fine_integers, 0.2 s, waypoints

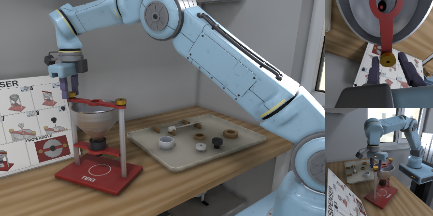R 653 263 250, 0 0 -100, -61 79 0, 37. Base. Camera -119 508 441, 77 -57 -30, -59 -81 1
65334,26341,24987,10148,-29723,-51,3739,0,0,0

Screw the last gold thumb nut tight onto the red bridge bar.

65889,26953,24987,16454,-26745,-47,3739,3,10,0
